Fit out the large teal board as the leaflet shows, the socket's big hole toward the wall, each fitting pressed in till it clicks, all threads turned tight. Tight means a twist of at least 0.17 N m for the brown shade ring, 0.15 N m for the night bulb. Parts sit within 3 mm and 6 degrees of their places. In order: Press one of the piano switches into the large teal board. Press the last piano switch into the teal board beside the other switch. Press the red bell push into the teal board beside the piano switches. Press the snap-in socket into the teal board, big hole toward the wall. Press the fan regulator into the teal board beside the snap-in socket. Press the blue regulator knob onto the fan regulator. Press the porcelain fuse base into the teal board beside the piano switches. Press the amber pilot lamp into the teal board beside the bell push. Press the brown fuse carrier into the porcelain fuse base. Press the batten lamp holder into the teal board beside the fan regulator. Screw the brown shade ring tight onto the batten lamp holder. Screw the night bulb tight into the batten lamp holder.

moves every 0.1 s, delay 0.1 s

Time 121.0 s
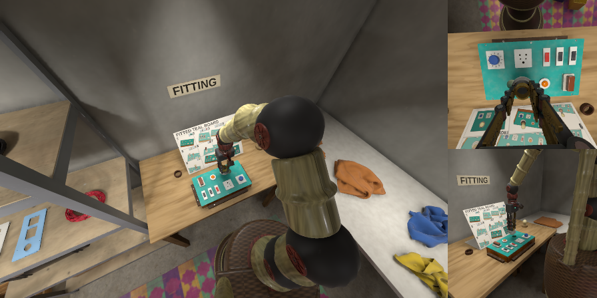C553 R495691363499600499410499457033e522546299

R510516507
R504511503
hold
R501500499
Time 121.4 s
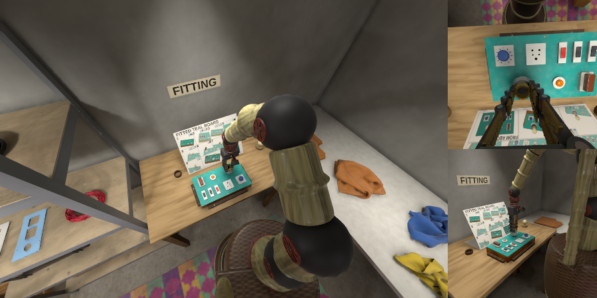C553 R501697367500600500410500457033e523549304

hold
hold
hold
R501502499
R502504499
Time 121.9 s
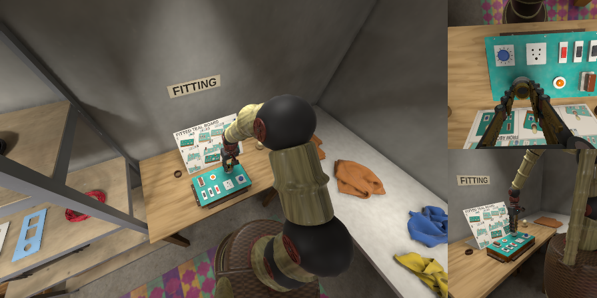C553 R501697367500600500410500457033e523549304

R502505499
R501505499501500500500
R501506499
R501506499
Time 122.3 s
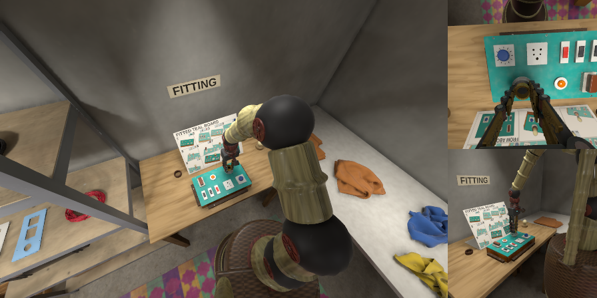C553 R501699367500600500410500457033e522550305

R501506499
R501506499
R501505499
R501505499
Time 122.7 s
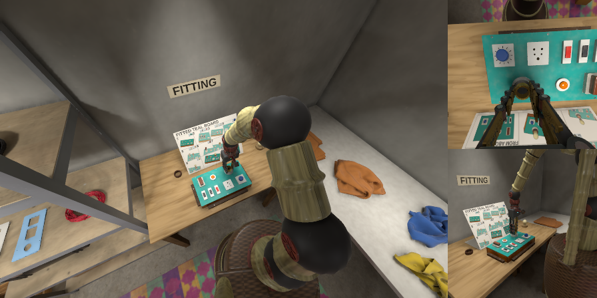C553 R501701367500600501410500457033e522551306

R501505499
R501506499
R501508499
R501511499
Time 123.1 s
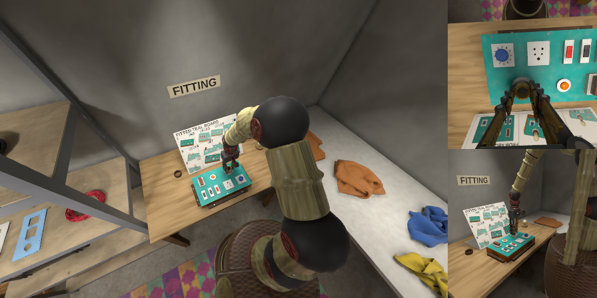C553 R501702367500600501410500457033e522552308

R501513499
R501515499
R500501500
R501499499
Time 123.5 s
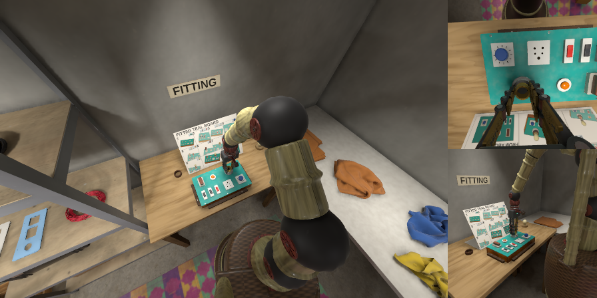C553 R501703368500600501410500457033e521552309

R501499499
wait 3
R501499499500500500515
hold
hold
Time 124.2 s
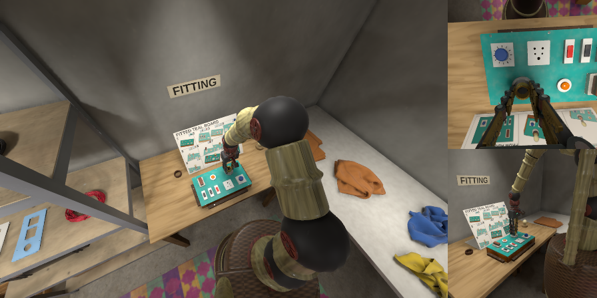C553 R501703367500600501410500457032e522552307

hold
hold
hold
hold
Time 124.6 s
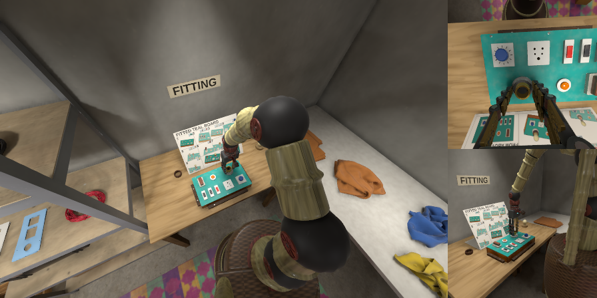C553 R501703367500600501410500457047e522552307

R501493499
R501481499
R495476499501499500500
R486480497501498500500
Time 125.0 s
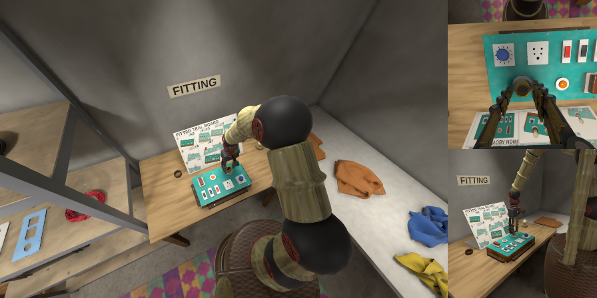C553 R501699367500600501410500457048e523550305

R474487496503495501500
R463493496506490503500
R458497496508487504500
R459499496509486505500
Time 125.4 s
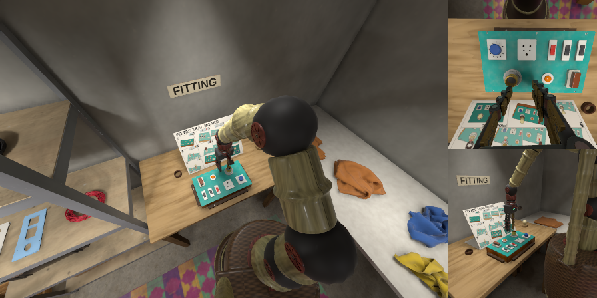C553 R490692366498600506414501450047e520547299

R462500496509486505500
R465500496510486504500
R466500497510485504500
R467501496510485505500
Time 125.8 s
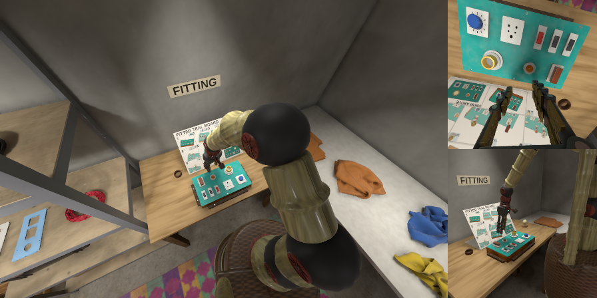C553 R473692365490598518426505433047e515546294

R468501497510486505500
R468501497510486504500
R468500497510486504500
R468501496510486504500
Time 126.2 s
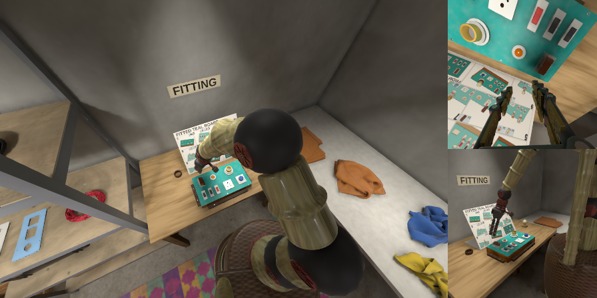C553 R458692363479593529441512420048e512547291

R467503496510486504500
R466504497511486503500
R464507496511486503500
R461509495511486503500
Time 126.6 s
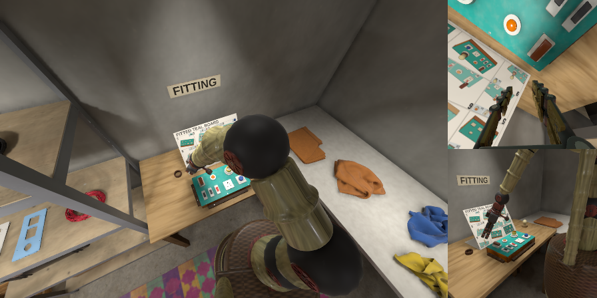C553 R444693362468587537458522412047e507550291

R461512494511486503500
R461515494510487503500
R465516495507489502500
R472514496504491501500
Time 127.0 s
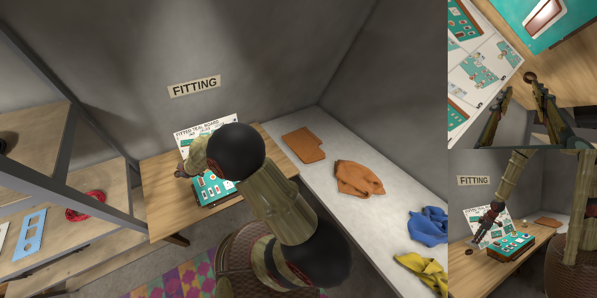C553 R427697361457580542475534409048e498556293

R483509497502495500500
R493505498
R499501499
hold
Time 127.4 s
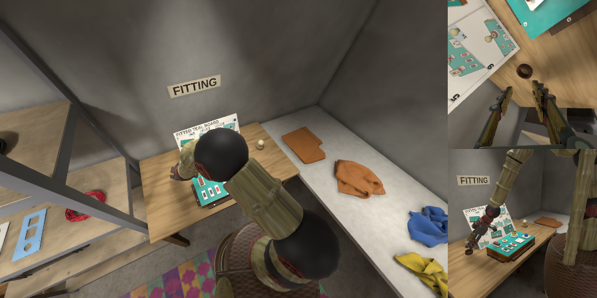C553 R419701359453578541482537409048e493561294

R502500499500500501520
R500503502497500497500
R498508507492500492500
R497508511491500489500
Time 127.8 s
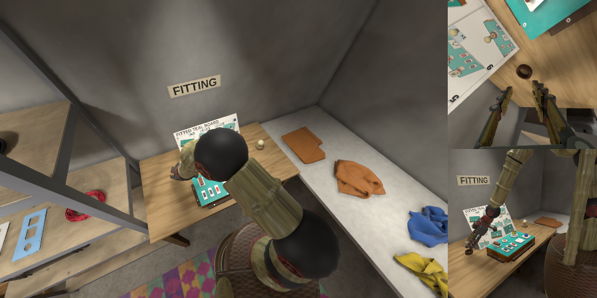C553 R418702360455580540483536408048e493561295

R498507508492500490500
R498505503492500492500
R498506502492499492500
R499508505491500490500
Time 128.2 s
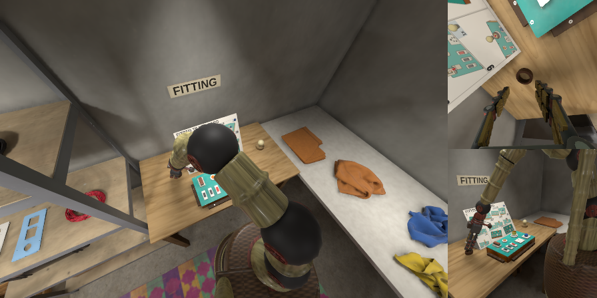C553 R417705363467590529487526404066e488563300

R499510506489500488500
R499511505488500487500
R500512503488500487500
R501515502488500487500
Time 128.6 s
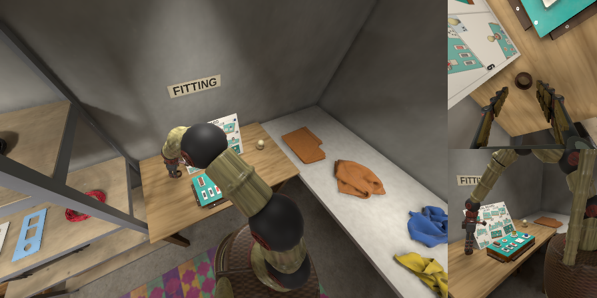C553 R416709366484598514491513401068e482569306

R501517501490500489500
R501519500494500494500
R501517499
R502510498
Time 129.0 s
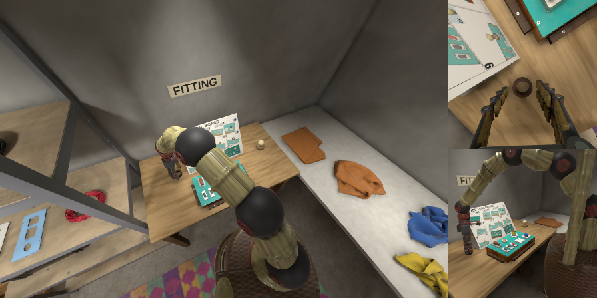C553 R416716366500600500492500400067e475580313

R501502499501500500500
hold
R501500499
hold
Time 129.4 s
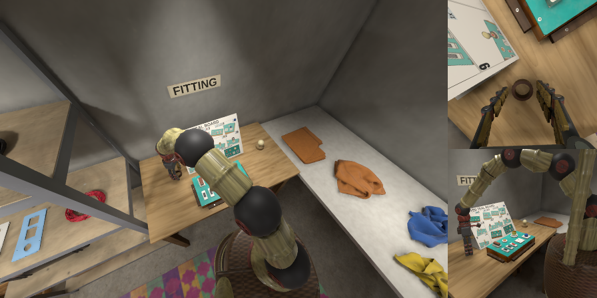C553 R416719367500600500492500400067e474581314

hold
hold
R502500498
hold
R501500499
